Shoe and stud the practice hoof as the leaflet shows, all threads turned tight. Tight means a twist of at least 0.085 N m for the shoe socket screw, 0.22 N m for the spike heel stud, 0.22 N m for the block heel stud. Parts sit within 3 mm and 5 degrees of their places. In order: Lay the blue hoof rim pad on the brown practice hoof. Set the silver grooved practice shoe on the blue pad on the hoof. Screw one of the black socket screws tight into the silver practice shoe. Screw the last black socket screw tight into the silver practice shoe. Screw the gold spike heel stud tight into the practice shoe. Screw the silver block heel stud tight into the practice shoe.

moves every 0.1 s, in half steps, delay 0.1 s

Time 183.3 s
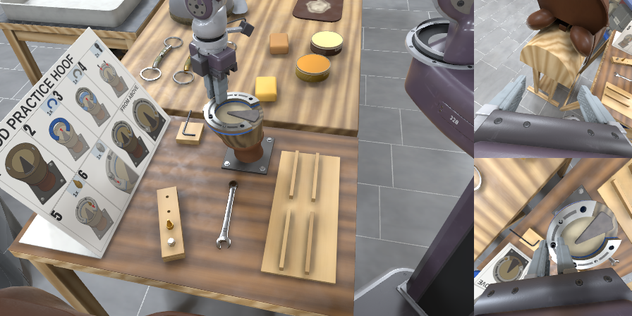C547 R480638425499600500579501438017e516523409 L561601258426566487483500599094e612495277

R502496499502396501500
R502496499502410501500
R502498499500432500500
R502498501500462500500
R502498501
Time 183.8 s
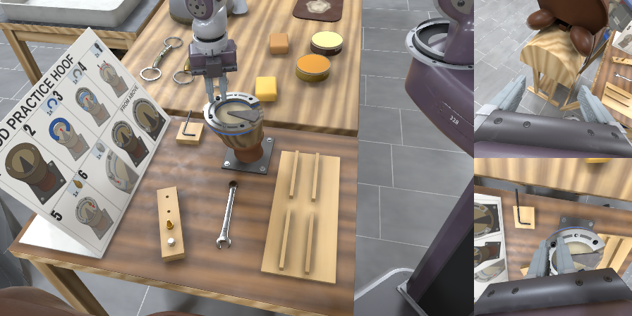C547 R480638424499600501599501514017e516523408 L561601258426566487483500599094e612495277

hold
hold
R502498499500500500483
hold
hold
R500498500
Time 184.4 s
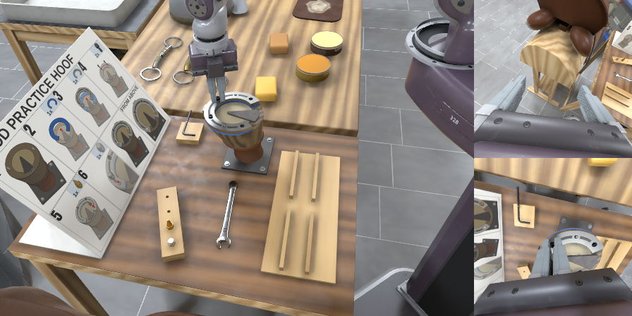C547 R480638424499600501599501517008e516523408 L561601258426566487483500599094e612495277

R500498500499510502500
R500498500499526502500
R500498500500552500500
R500498500500584500500
R500498500499602502500
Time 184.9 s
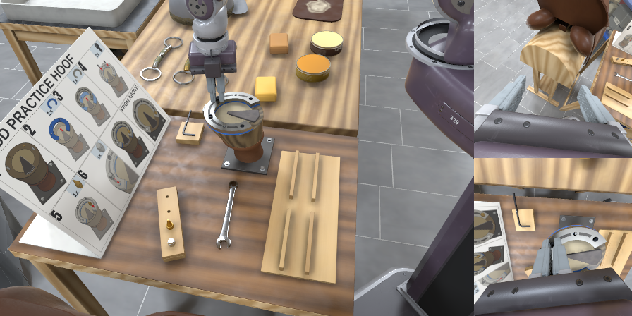C547 R480638424499600501600501495008e516523408 L561601258426566487483500599094e612495277

R500498500499608502500
R502498501500608500500
R502498499500608500500
R502498499499610502500
R502498499499608502500
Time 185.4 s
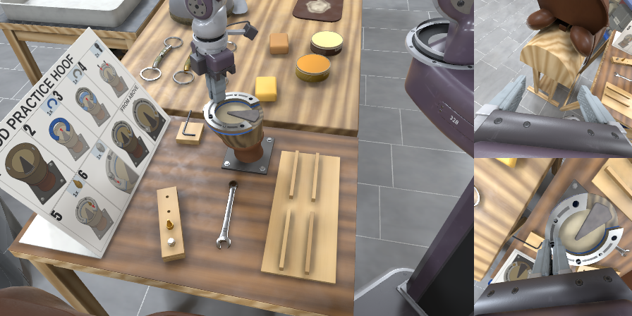C547 R480638425499600500549501413008e516523408 L561601258426566487483500599094e612495277

R502498499500608500500
R502498499500610500500
R502498499500608500500
R502498499500608500500
R501500498500610500500
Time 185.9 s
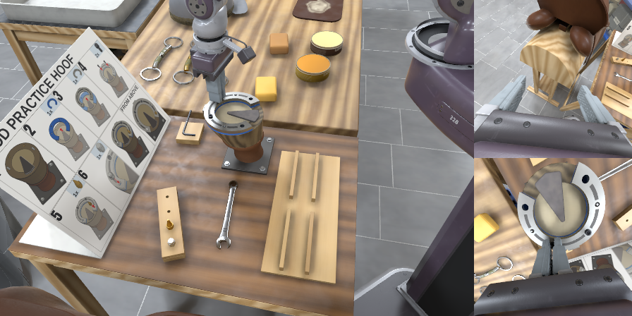C547 R480638425499600500449500414008e516523409 L561601258426566487483500599094e612495277

R501500498500610500500
R501500498500608500500
R501500498500608500500
R501500498500610500500
R501500498500610500500
